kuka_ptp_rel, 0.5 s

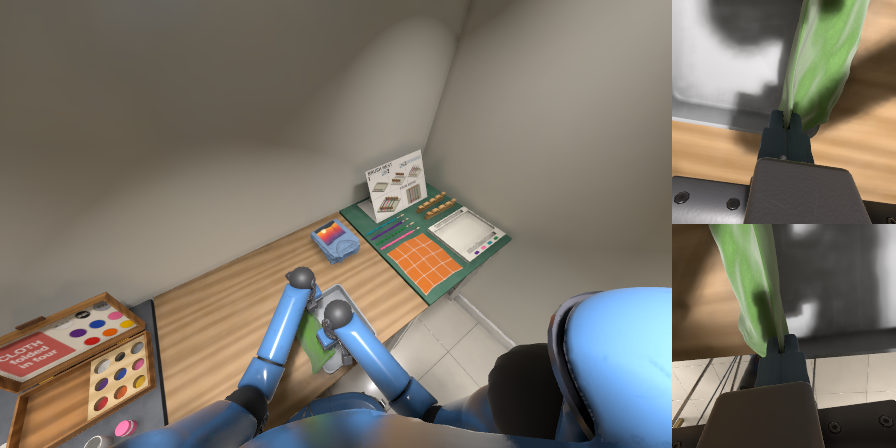R joints -32 -10 111 7 -100 10, 319 -36 123, -5 11 -99, 39 -91 -12, 3. L joints -27 9 90 1 -98 -130, 450 20 124, 1 -2 -100, -39 92 -2, 4. Torso joints 820. Base. Camera 108 -15 945, 66 -12 -74, -18 -98 0

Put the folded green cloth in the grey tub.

R: PTP_REL {A1 7.05, A2 -0.58, A3 -4.33, A4 1.21, A5 4.00, A6 -7.27}
R: GRIP(0.0)
L: PTP_REL {A1 -3.41, A2 5.60, A3 -12.45, A4 -1.47, A5 5.08, A6 3.48}
L: GRIP(0.0)
